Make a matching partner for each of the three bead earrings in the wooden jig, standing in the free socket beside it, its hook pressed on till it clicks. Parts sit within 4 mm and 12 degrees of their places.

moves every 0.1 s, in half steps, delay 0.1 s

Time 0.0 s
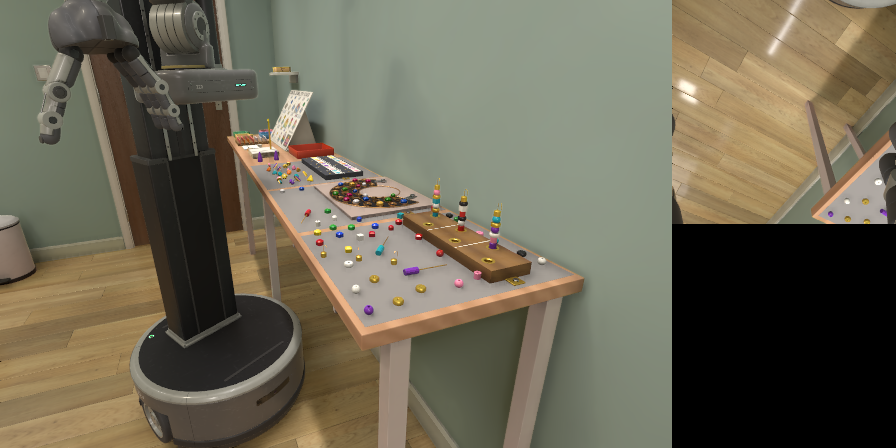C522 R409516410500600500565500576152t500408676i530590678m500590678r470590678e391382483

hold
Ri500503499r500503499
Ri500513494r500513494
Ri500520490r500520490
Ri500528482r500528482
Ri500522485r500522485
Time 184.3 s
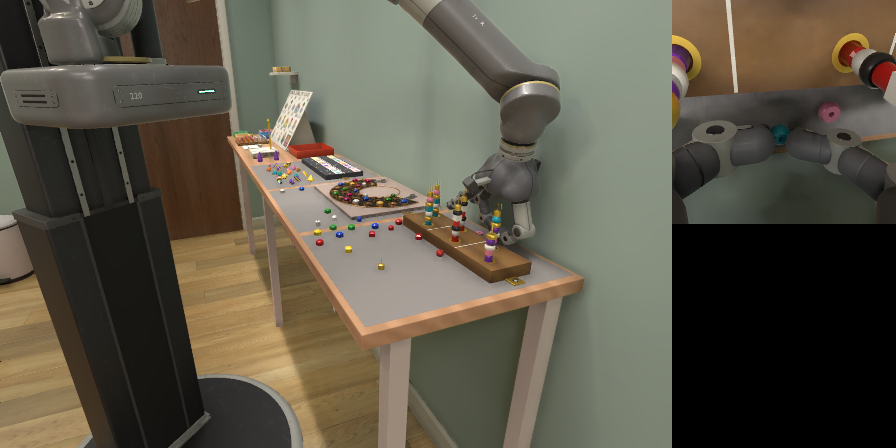C522 R581576433502597526467476591006t500481658i530615665m500511660r470616664e504448434

R494404489499496501500
R485414464497496500500e478430488
R471432437496496499500
R462452421496496499500i500498501r500499501
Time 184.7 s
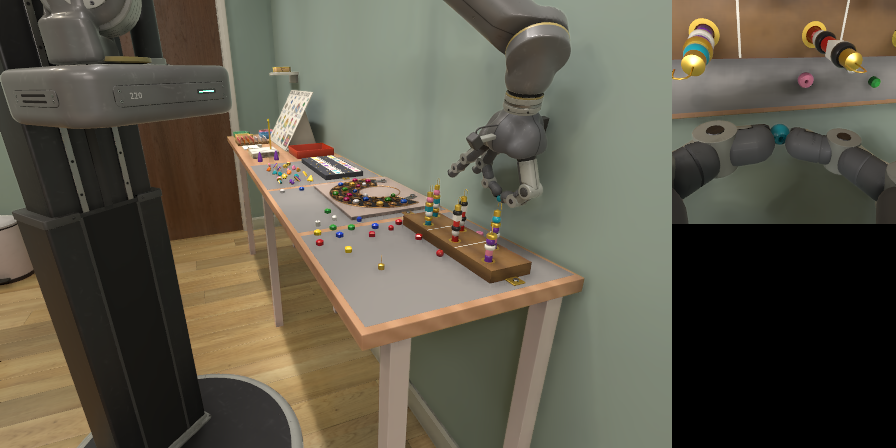C522 R579556429502597525465477591006t500481658i530616664m500511660r470611667e499433433

R457470414494494500500
R460484414i500497502
R463498419497496500500i500496503
R471516437496496499500
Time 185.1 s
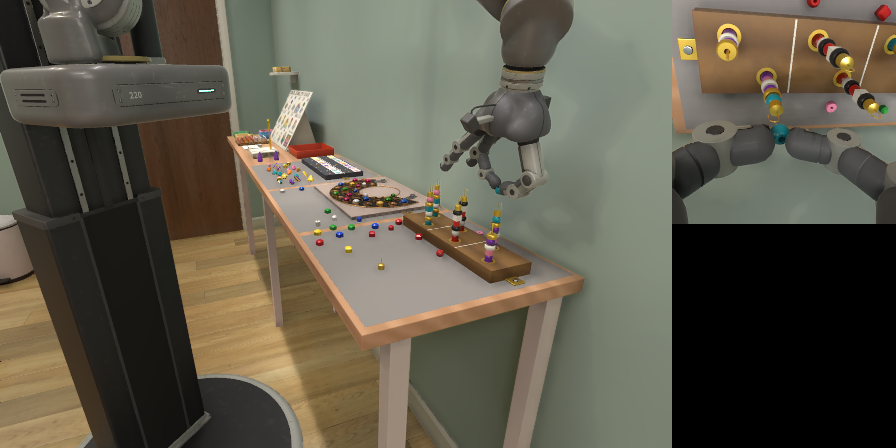C522 R570549411502598522462481590006t500481658i530614665m500511660r470610667e496423428

R479530461
R489530482497498500500
R500524494
R500512500
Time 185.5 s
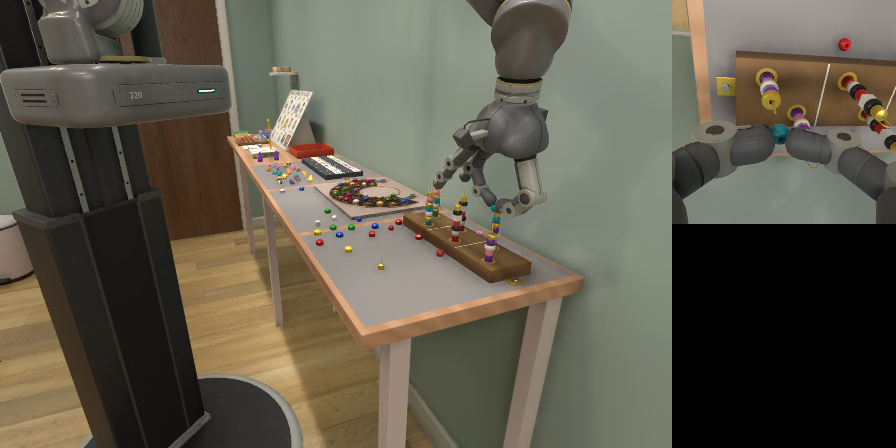C522 R566553401503598520459483590006t500481658i530611668m500511660r470610668e497423425

hold
hold
hold
R501508501503500503500
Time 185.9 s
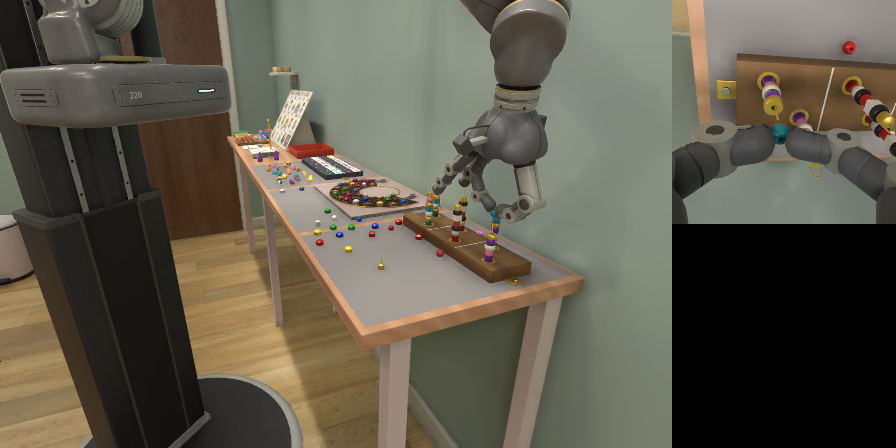C522 R566555401503598520459483590006t500481658i530611668m500511660r470610668e497424425

R501516501506500505500
R500518500
R500514500
R499516501
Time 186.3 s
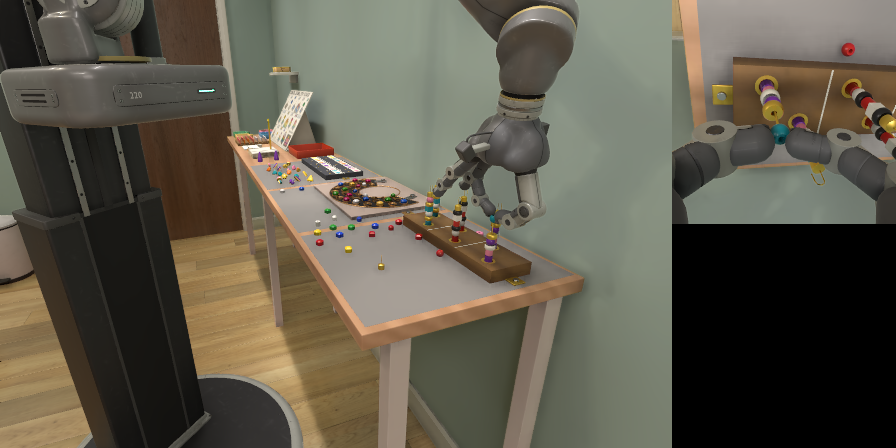C522 R566558401500598522460480589006t500481658i530611668m500511660r470610668e499427423

R500520500
R501520499
R500514500
R497508500
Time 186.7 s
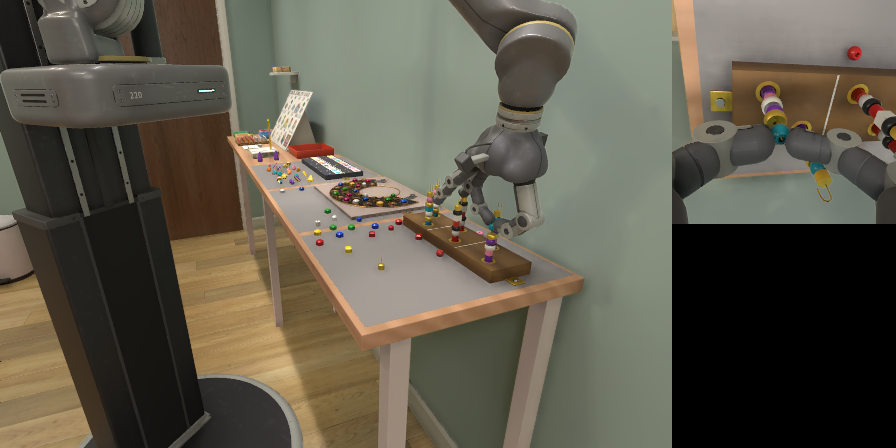C522 R566562402500598522460480589006t500481658i530611668m500511660r470610668e500430423

hold
hold
hold
Rt500501500m500499499
Rt500501500m500499500
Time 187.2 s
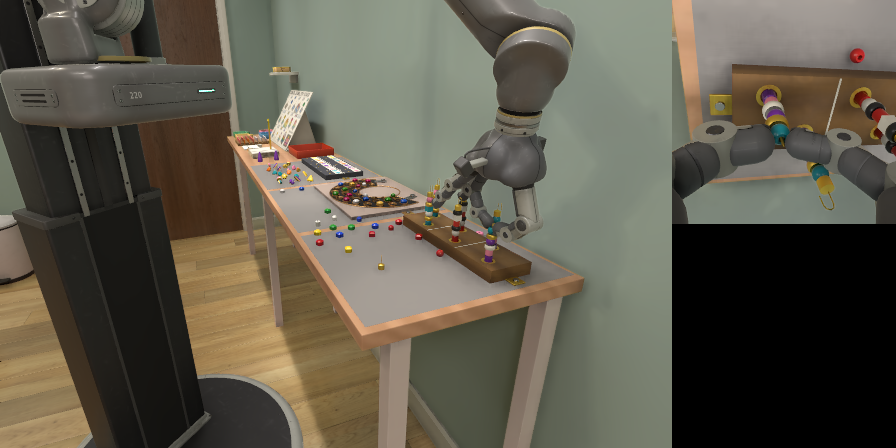C522 R566563402500598522460480589006t500481658i530611668m500511660r470610668e501430423

Rt500498500m500502500
Rt500497500m500503500
Rt500495500m500505500
Rt500490500i500507495m500512500r500507495
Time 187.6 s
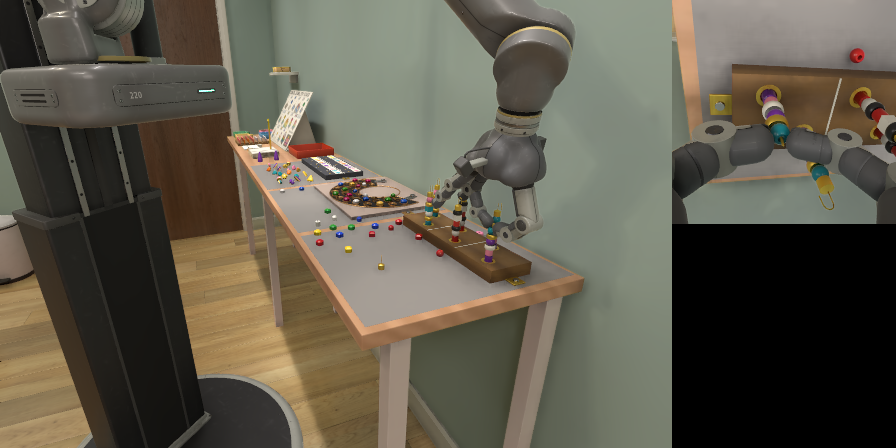C522 R566563402500598522460480589008t500480658i530611668m500512660r470610668e501430423

Rt500493500i500510492m500511500r500510493
Rt500496500i500511491r500511492
Ri500508493r500508494
Rr500505496
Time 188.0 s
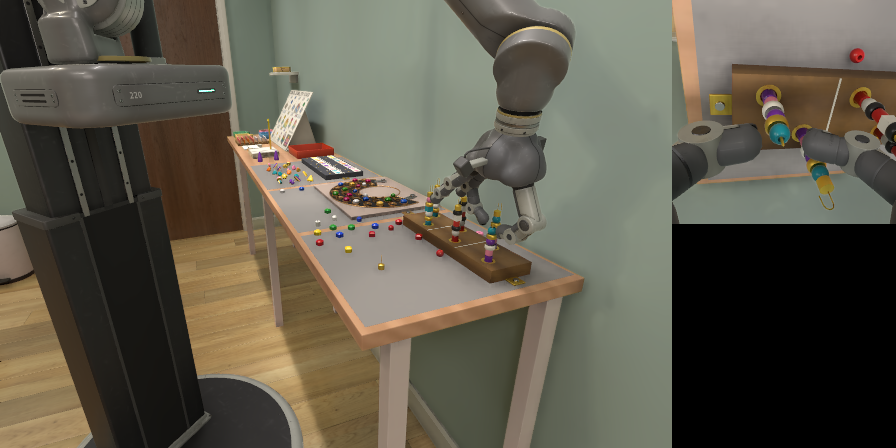C522 R566563402500598522460480589027t500473658i530619662m500523660r470619662e501430423

Ri500503498r500503497
Rr500502498
hold
hold
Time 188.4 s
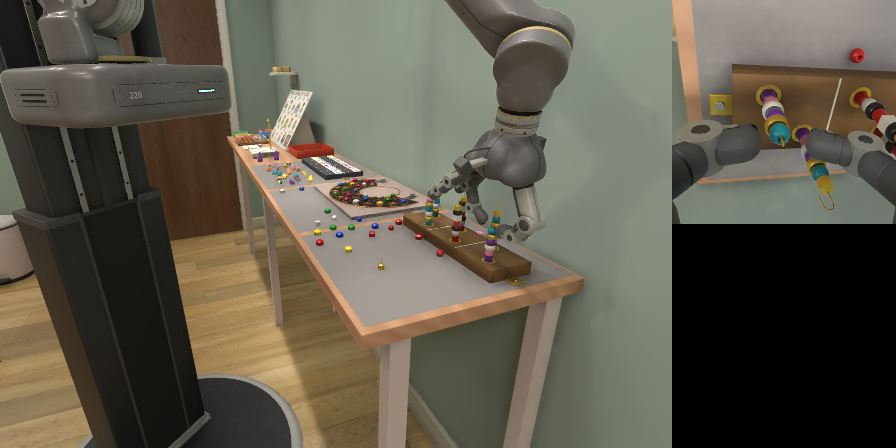C522 R566563402500598522460480589028t500473658i530625657m500525660r470624658e501430423

R496494499
R489488495500496500500
R470480494499488501500
R446474493496476502500
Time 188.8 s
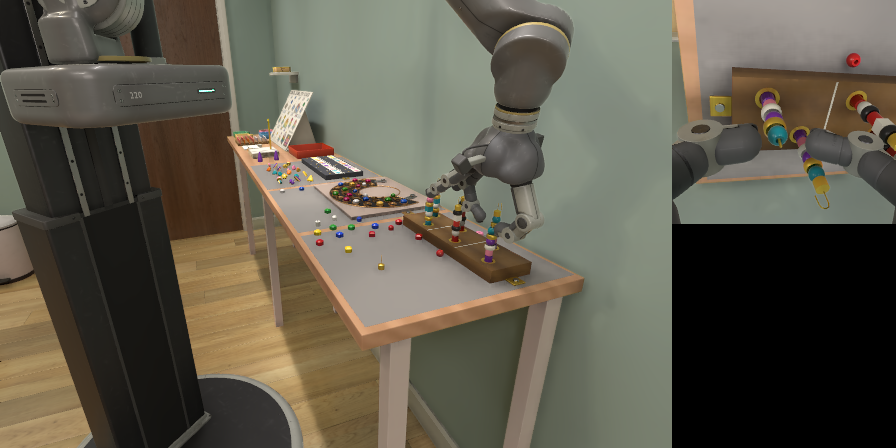C522 R564561401500598522458480588028t500473658i530624657m500525660r470624657e500429423

R423482497493466502500
R408502505493462502500
R403522513493460502500
R404532517492458500500
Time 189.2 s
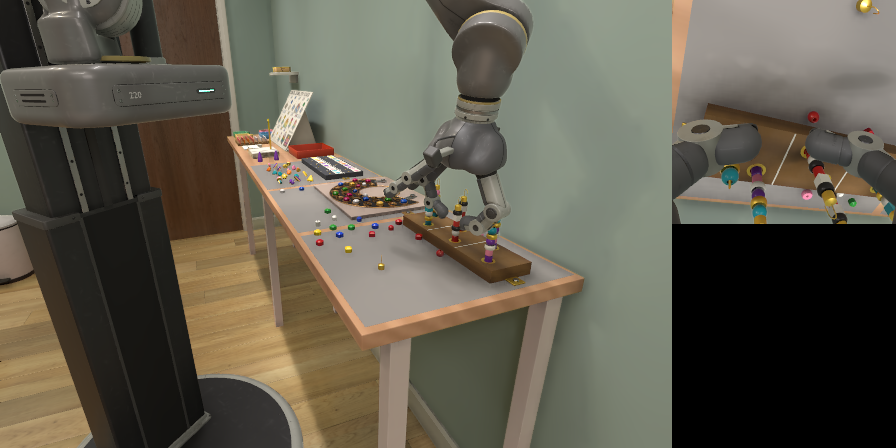C522 R546560401494598517437484575028t500473658i530624657m500525660r470624657e495420427

R407536520492460500500
R412538521492462500500
R423538515492466500500
R440536512494472500500
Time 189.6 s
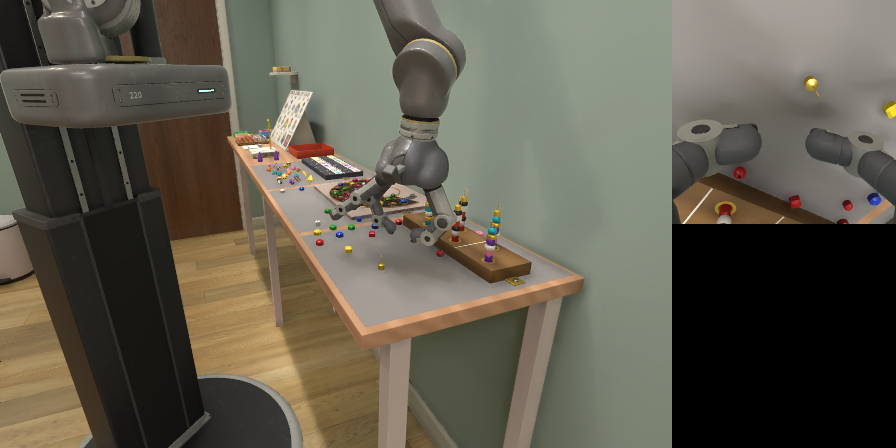C522 R526568406491599508417488554028t500473658i530624657m500525660r470624657e491416433

R459532508497480500500
R480524503497488500500
R494514500
R499506501
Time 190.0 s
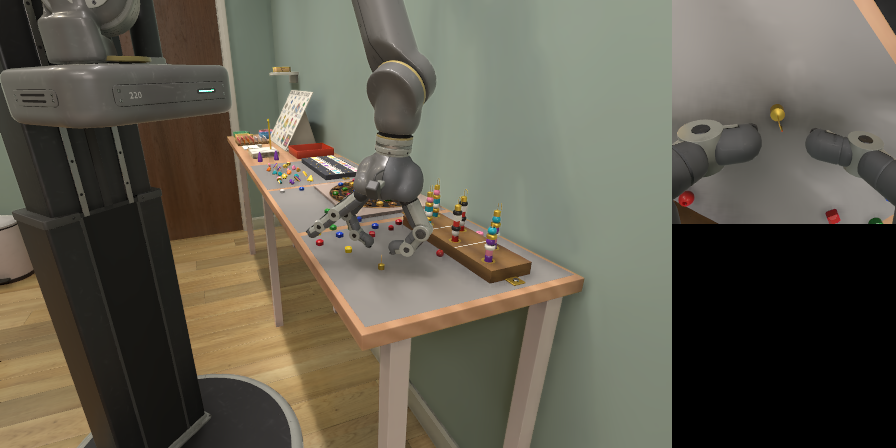C522 R519574407491599504410490542028t500473658i530624657m500525660r470624657e491418435

hold
hold
R501512499t500504500m500496500
R501524499t500505500m500495500
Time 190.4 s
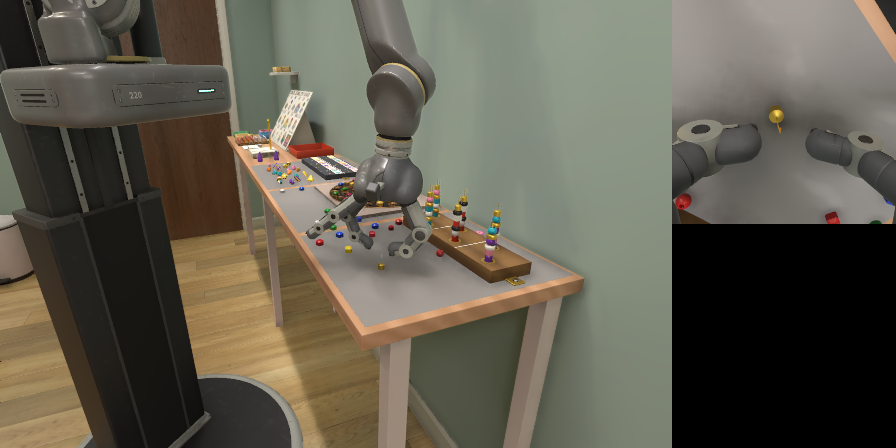C522 R519575407491599504410490543028t500473658i530624657m500525660r470624657e491418436

R500530500t500505500
R500528500t500504500m500495500
R500520500t500503500m500495500
R500512500t500503500m500495500
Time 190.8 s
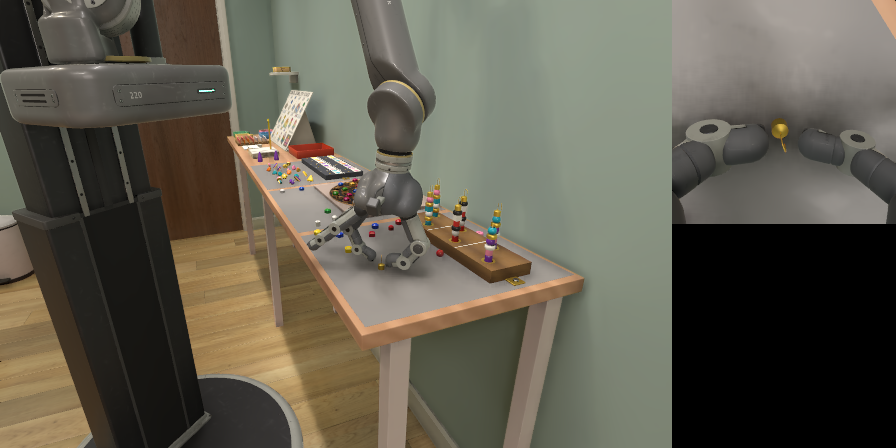C522 R519581407490599504410489543017t500478658i530624657m500519660r470624657e494423435

R500504500t500503500m500495500
Rt500504500m500495500
Rt500504500m500495500
Rt500504499m500495500
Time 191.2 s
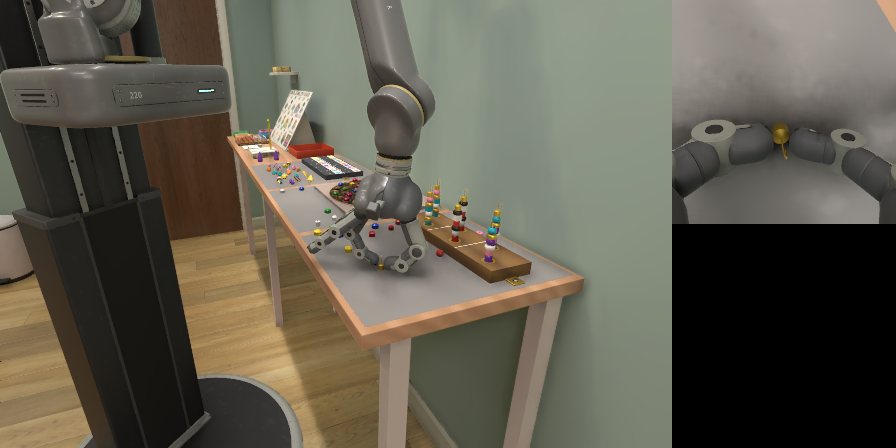C522 R519582407490599504410490543008t500481658i530624657m500513660r470624657e495424434

Rt500505499m500495500
Rt500500499m500499500
R500498500t500501499i500499501m500497498r500498502
R500490500t500503498i500495504m500494496r500493506
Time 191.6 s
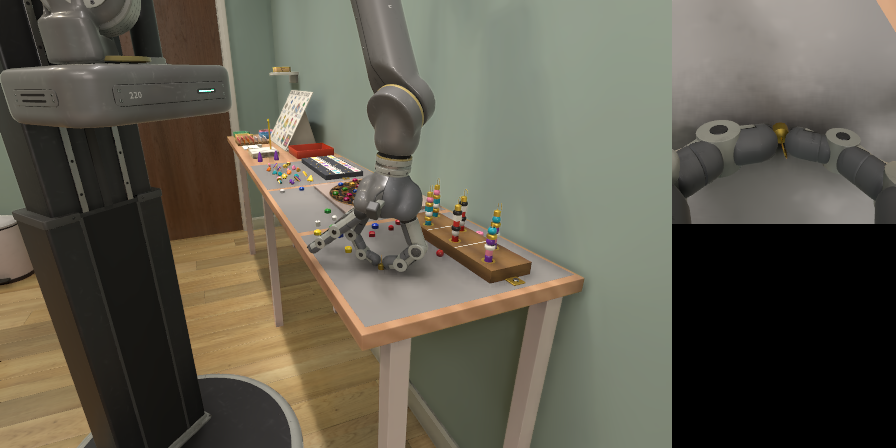C522 R519582407491599504410490543004t500483658i530624657m500511661r470624657e495424434

R500476500500504500500t500504498i500492507m500493496
R499458499500524500500t500505498i500492506r500492506
R498448496500546500500i500492506m500492496r500492506
R503444491500558500500i500492506r500492506
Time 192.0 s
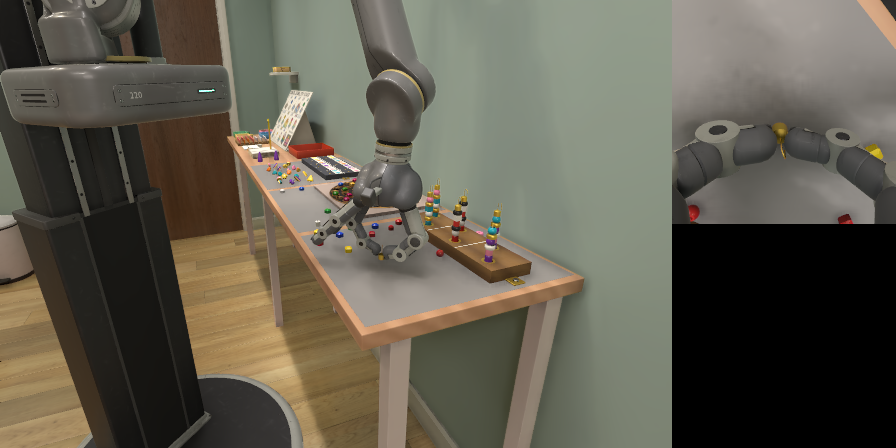C522 R519575407491599505416490554004t500483658i530616664m500511660r470617663e492420435

R504446484501562501500i500492505r500492505
R508448477501564501500i500492505r500492505
R510454471500564500500t500505497i500492505r500492505
R519460471499562501500i500492505r500492505
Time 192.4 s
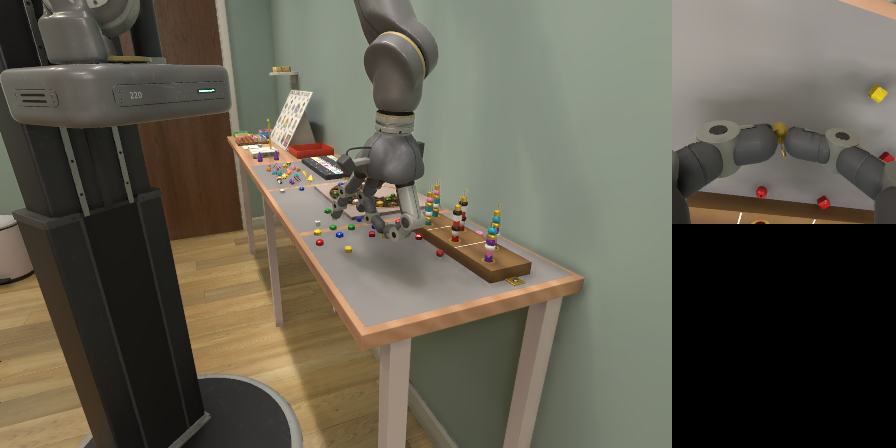C522 R520563403495599509451490586004t500483658i530607670m500511661r470607670e487412435

R530464474499562501500i500492504r500492505
R540470480500564500500i500495502r500494503
R546474486500564500500
R551478493500562500500i500496501
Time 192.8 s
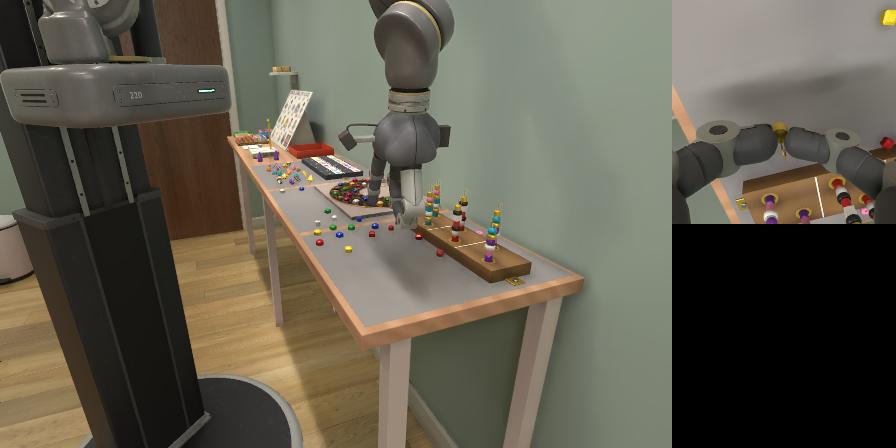C522 R527556398500599510497490599004t500483658i530599675m500511661r470598675e485409434

R552482497500564500500i500496502r500497501
R552484500500564500500
R554484501500564500500
R554486504500564500500
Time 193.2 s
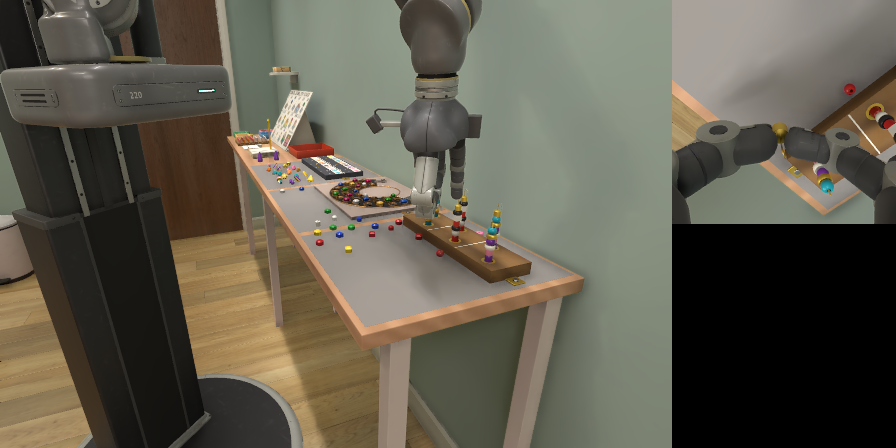C522 R539551397504599509544490589004t500483658i530595676m500511661r470595676e486411437

R555488505500562500500
R557492507500562500500
R555496505500564500500
R555502508500564500500
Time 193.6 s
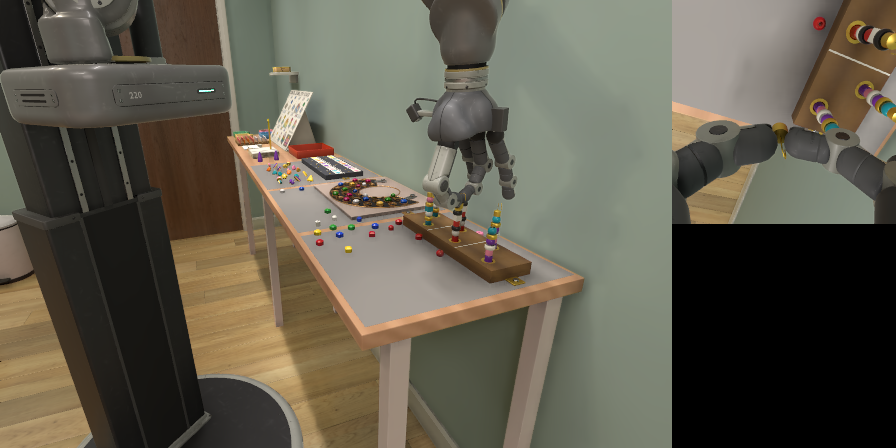C522 R552549398507600506581490558004t500483658i530595676m500511661r470595676e488416441

R554508509500564500500
R549518513500562500500
R541524511500556500500
R530522509500536497500
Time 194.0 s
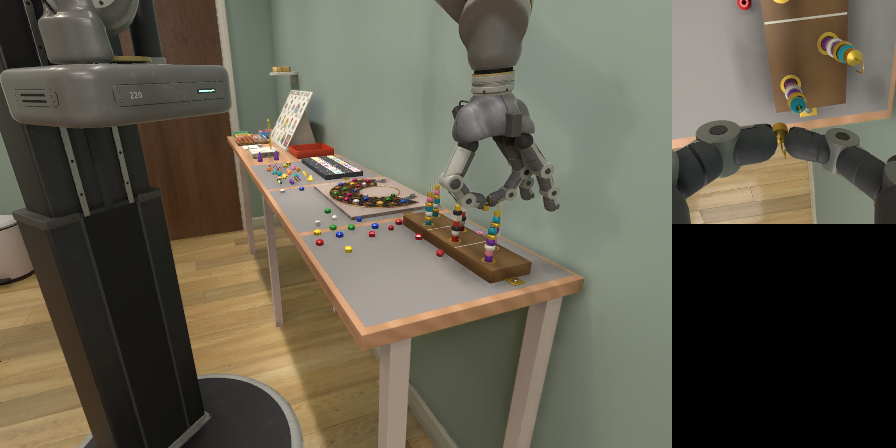C522 R563552400508600502599491514004t500483658i530595676m500511661r470595676e491424444

R517514505500516497500
R506506503
hold
hold
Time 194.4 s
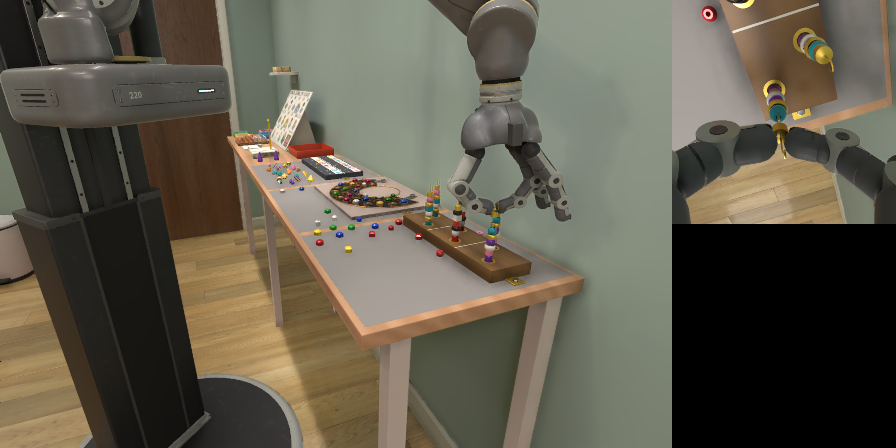C522 R566555401509600501600491502004t500483658i530595676m500511661r470595676e493429446

hold
R501508499
R501516499500500503500
R500516500
R500512500
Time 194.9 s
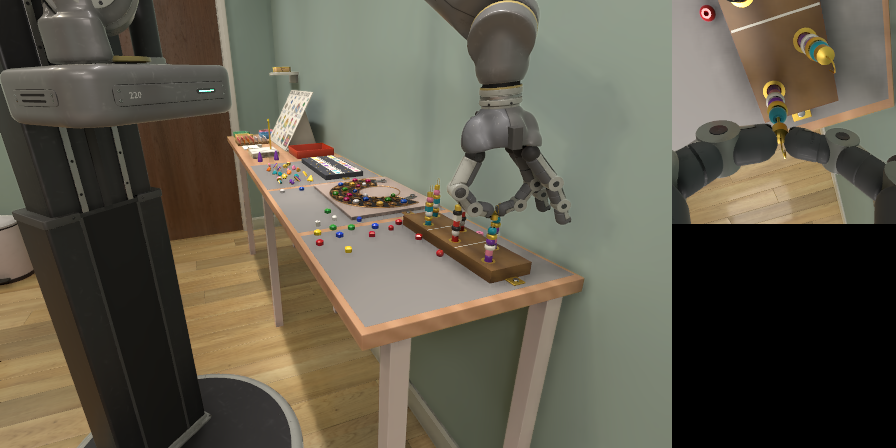C522 R567557401509600501600491502004t500483658i530595676m500511661r470595676e494430446

R500508500
R500510500
R500510500
R500508500
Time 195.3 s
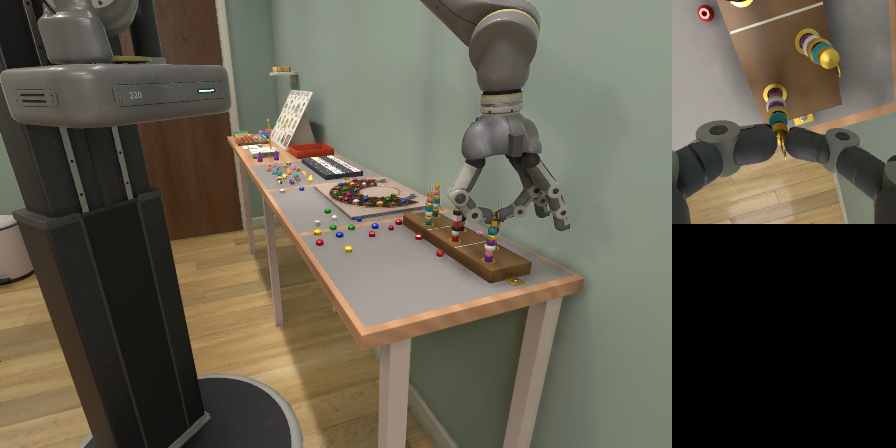C522 R567559401508600501600492502004t500483658i530595676m500511661r470595676e495432445

hold
R499504501
hold
hold
R499498499
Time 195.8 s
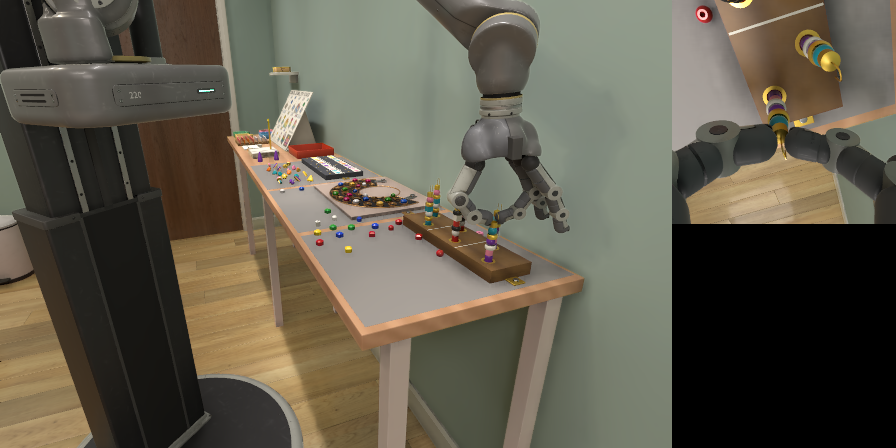C522 R567560401508600501600492502004t500483658i530595676m500511661r470595676e495432445

R499494499
R500494500
Rt500504498m500491494
hold
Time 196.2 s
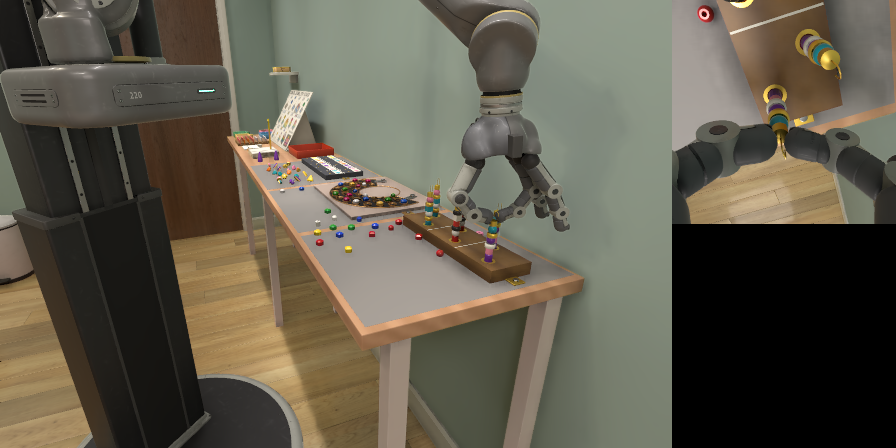C522 R567559401508600501600492502004t500483658i530595676m500511661r470595676e495432445

hold
R500502500t500502499m500496497
R500504500t500501500m500500501
R500504500t500498500m500502500
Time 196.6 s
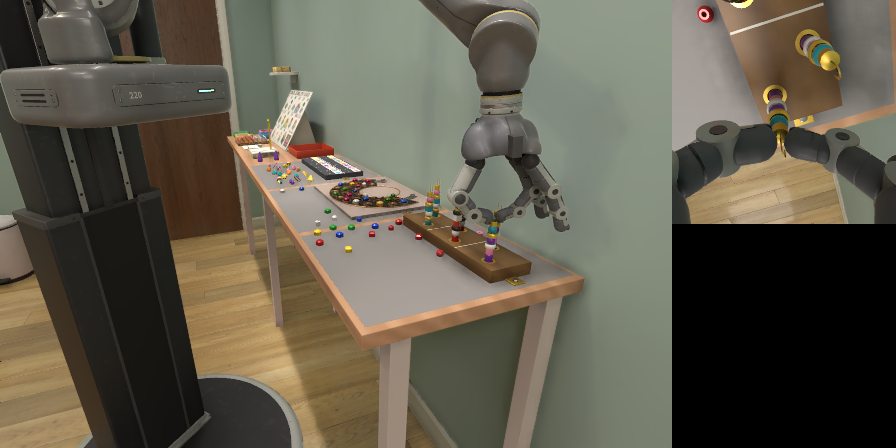C522 R567559401508600501600492502004t500483658i530595676m500511661r470595676e495432445

Rt500497500m500503500
Rt500495500m500505500
R499498499t500491500i500511494m500511500r500511494
R499488499t500484500i500519490m500518500r500519489
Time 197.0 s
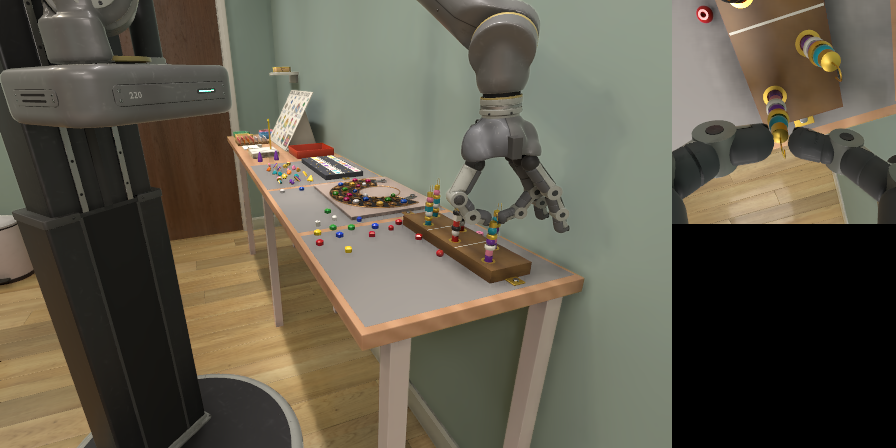C522 R567559401508600501600492502011t500480658i530595676m500514661r470595676e495432445

R496476499t500481505i500523486m500522503r500520488
R483458495t500486503i500516489r500519487
R468444487i500511491m500509503
R451442479i500509492r500508493
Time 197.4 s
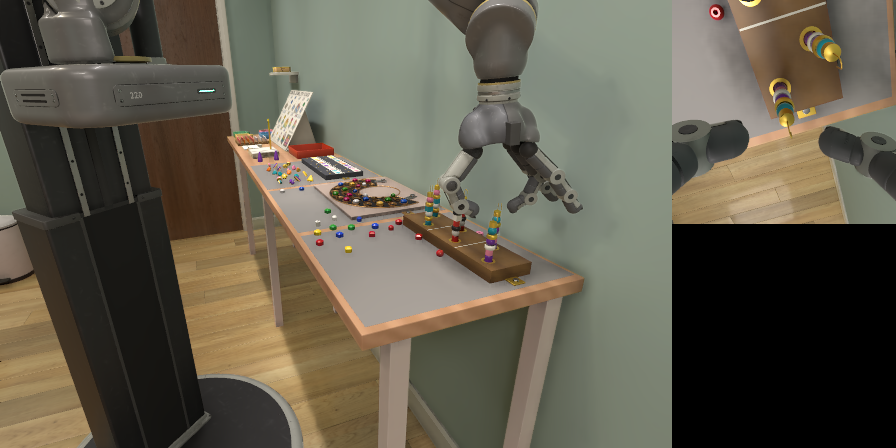C522 R564553401509600501600491502049t500463661i530616665m500535663r470618662e493428446

R437450474i500509492r500504496
R440462477i500505496r500503498
R451472482i500505496
R467484488
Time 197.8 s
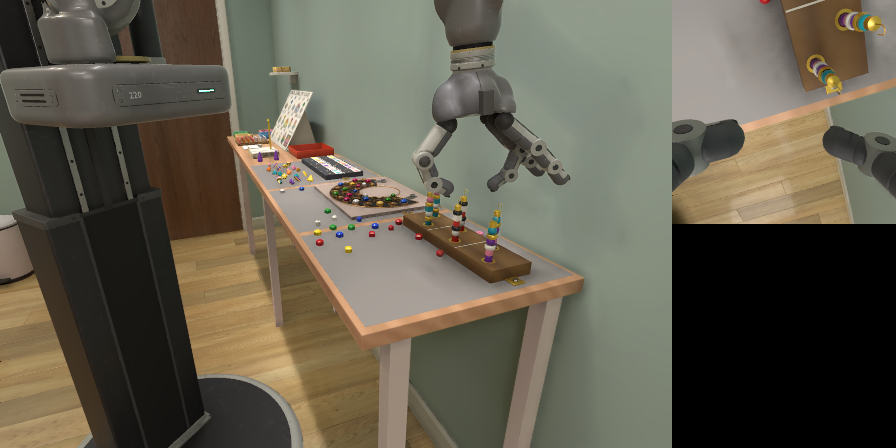C522 R552543396509600501600491502053t500461662i530622659m500537664r470625657e485416446

R480492492
hold
R499498499
hold
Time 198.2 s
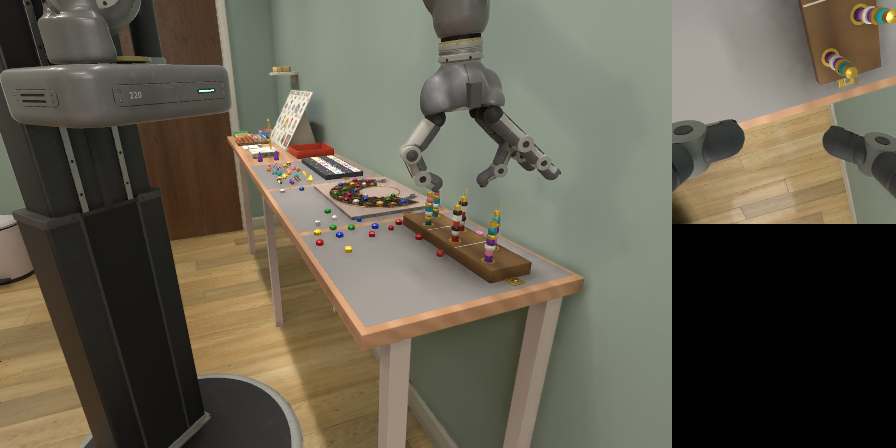C522 R548541394509600501600491502052t500461662i530623658m500537664r470625657e483412446

hold
hold
hold
hold
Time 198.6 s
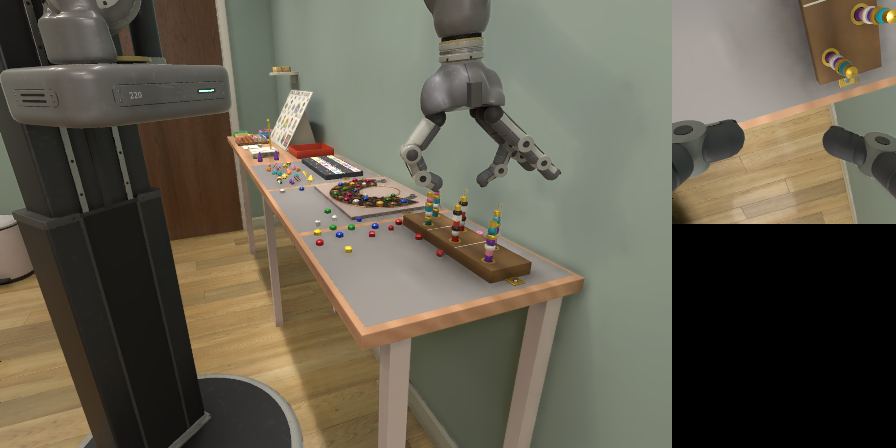C522 R548541394508600501600492502052t500461662i530623658m500537664r470625657e483413446

hold
hold
hold
hold
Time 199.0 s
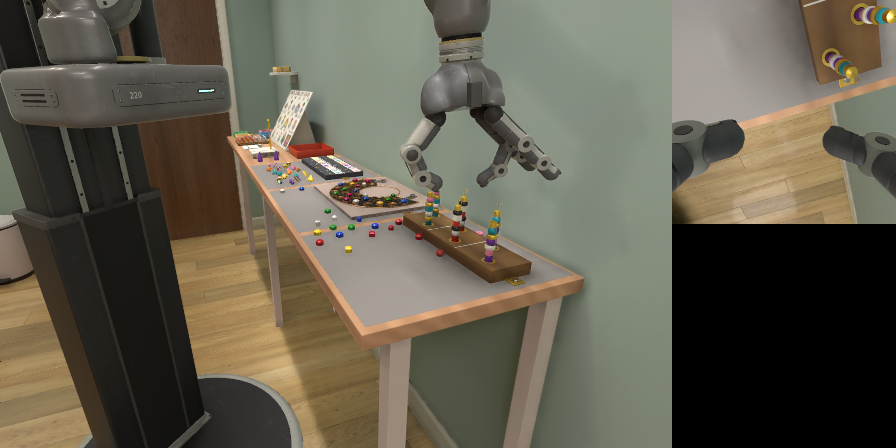C522 R548541394508600501600492502052t500461662i530623658m500537664r470625657e483413446

done
